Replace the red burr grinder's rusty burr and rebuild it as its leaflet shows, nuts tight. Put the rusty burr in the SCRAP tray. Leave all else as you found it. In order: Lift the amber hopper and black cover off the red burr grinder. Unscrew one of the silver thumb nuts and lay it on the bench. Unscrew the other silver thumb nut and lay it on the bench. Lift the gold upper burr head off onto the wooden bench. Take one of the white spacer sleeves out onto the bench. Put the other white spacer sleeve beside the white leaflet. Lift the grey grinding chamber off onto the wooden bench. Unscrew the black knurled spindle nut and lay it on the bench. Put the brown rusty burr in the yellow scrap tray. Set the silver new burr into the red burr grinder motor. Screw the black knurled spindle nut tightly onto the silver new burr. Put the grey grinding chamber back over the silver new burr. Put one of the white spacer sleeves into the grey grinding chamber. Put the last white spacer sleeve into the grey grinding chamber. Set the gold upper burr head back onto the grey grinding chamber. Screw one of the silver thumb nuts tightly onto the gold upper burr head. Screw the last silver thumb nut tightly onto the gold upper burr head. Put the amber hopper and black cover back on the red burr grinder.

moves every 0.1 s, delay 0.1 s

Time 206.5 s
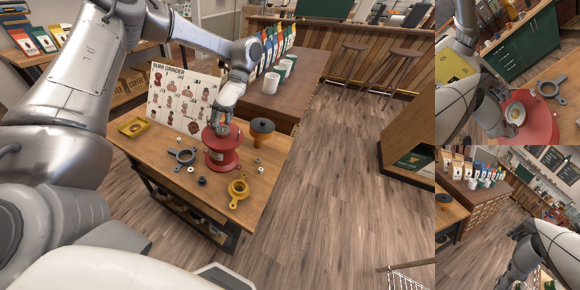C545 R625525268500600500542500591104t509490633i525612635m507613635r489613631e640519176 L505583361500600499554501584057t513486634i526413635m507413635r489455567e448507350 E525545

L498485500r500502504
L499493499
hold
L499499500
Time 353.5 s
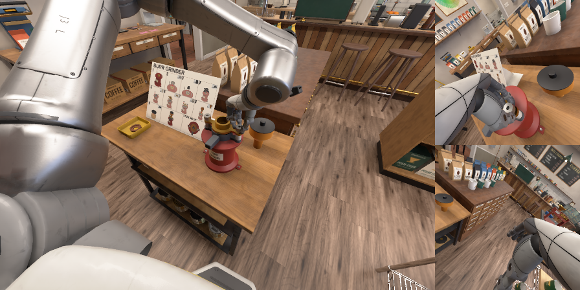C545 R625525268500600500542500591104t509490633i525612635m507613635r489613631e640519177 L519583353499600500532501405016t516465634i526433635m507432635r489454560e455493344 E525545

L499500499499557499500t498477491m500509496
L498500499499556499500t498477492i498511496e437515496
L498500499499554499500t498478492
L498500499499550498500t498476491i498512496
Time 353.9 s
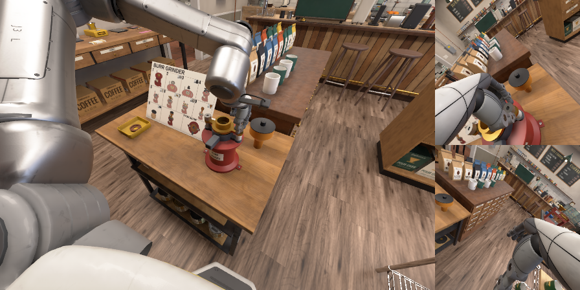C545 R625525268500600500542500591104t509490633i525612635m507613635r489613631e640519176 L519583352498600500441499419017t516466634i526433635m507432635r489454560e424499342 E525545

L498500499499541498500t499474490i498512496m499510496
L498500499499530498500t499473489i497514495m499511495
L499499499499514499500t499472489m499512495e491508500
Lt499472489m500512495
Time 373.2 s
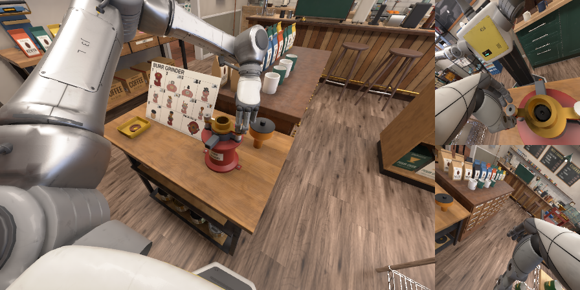C545 R625524268500600500542500591104t509490633i525612635m507613635r489613631e640519176 L519581353499600501494499600029t515472634i525427635m507427635r489457571e449504349 E525545

L498499499500442498500e449490487
L498498499500442498500
L498498499500442498500e453494483
L498501499500448498500e462498486
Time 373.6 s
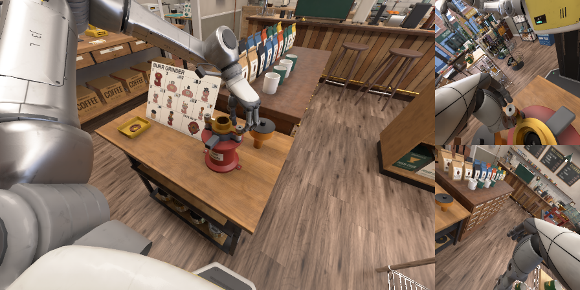C545 R625525268500600500542500591104t509490633i525612635m507613635r489613631e640519176 L518581353498600501420498560029t515472634i525427635m507427635r489457571e429500344 E525545

L499503499500458498500e477497489
L500504499500472498500
L500502499500487498500e495499498
hold
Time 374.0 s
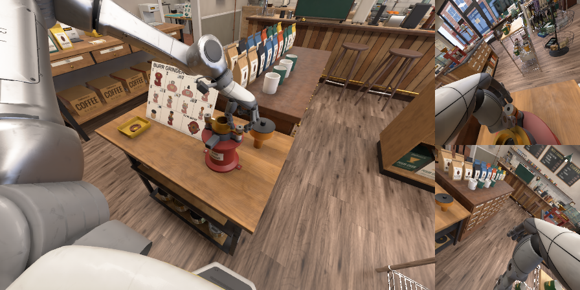C545 R625525268500600500542500591104t509490633i525612635m507613635r489613631e640519176 L519582353500600500400500509029t515472634i525427635m507427635r489457571e418497339 E525545

hold
hold
Lt501496500i500502501m500503501
Lt501494500i500503501m500504501
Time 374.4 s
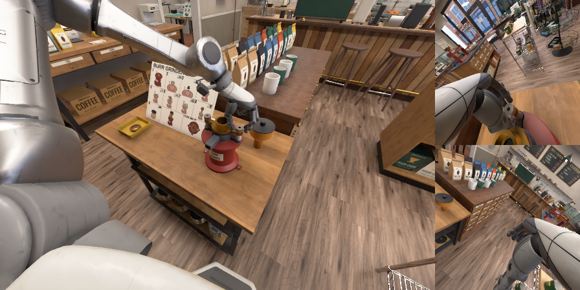C545 R625525268500600500542500591104t509490633i525612635m507613635r489613631e640519176 L519582352500600500400500509028t515471635i525428635m507427635r489457571e417498339 E525545

Li500504500m500505500
Lt500499500i500506500m500506500
Li500506500m500506500
Li500503500m500501499
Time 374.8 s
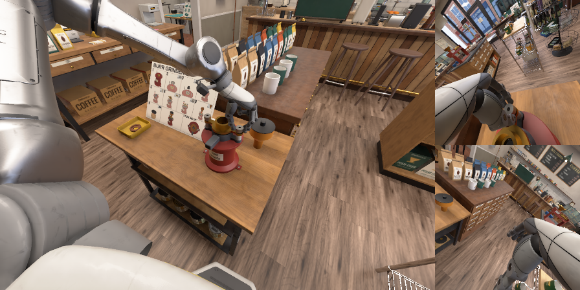C545 R625525268500600500542500591104t509490633i525612635m507613635r489613631e640519176 L519582352500600500400500509021t515469635i526432636m507432636r489457571e417498339 E525545

Lt502484496i499505498m500506497r500500499
Lt503471490i498511496m500512494r500500497
Lt504467487i498513494m499515493
Lt503474491i498511496m499512495r500500497
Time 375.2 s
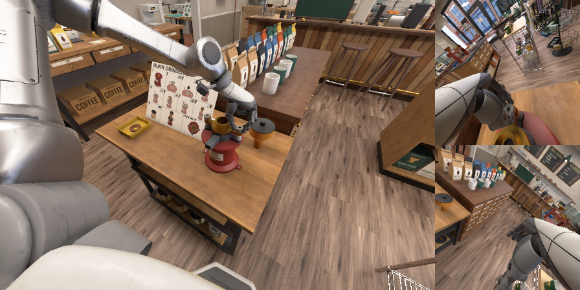C545 R625525268500600500542500591104t509490633i525612635m507613635r489613631e640519176 L519583352500600500400500509017t516467634i526433636m507433636r489457569e417498339 E525545

L499499499501508500500t502475491r500500497
L499499500501521500500t502475491r500500497
L499499500500535501500t503473490i498513496m500513494r500500497
L498499501500547501500t503474490r500499497
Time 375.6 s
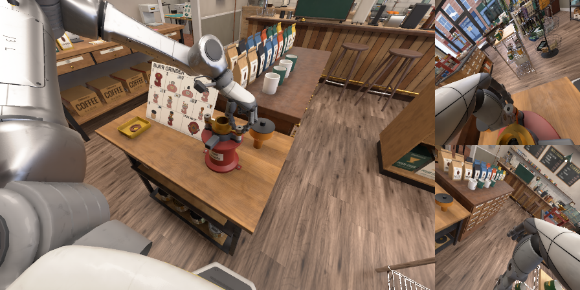C545 R625525268500600500542500591104t509490633i525612635m507613635r489613631e640519176 L518583353500600501405499530017t516466634i525433635m506433636r489457566e417501341 E525545

L499499501499555500500t503471488i498515494m500515493r500499497
L499499500499557500500t503468486i497517493m499517492r500499497
L499499500500558500500t503467486i497518493m499518492r500499498e553511516
L500499500500558501500t503467485
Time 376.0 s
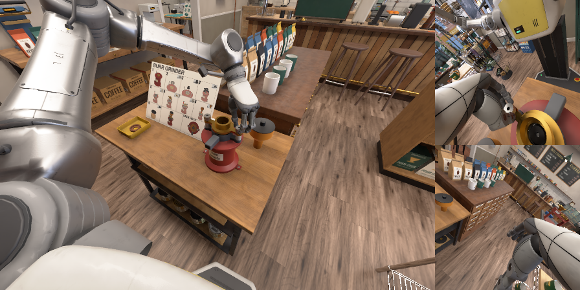C545 R625525268500600500542500591104t509490633i525612635m507613635r489613631e640519176 L518583353501600500457500590016t516465634i525432635m506433636r489455562e430512349 E525545

L500499500500557501500t503468486r500498499
L500499499501557501500t503467485
L500499499501557501500t503468486m500518491e548495498
L499499499501557501500t503467485
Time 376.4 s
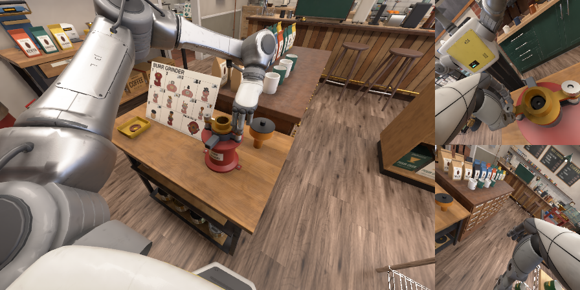C545 R625525268500600500542500591104t509490633i525612635m507613635r489613631e640519176 L518582353502600500541500591016t516465634i526433635m506433636r489453560e451514353 E525545

L500499499502558501500t503467486e537481489
L499499499502558501500t503467486e533468482
L499499499501558501500t503467486e523469482
L499499499501558501500t503467486
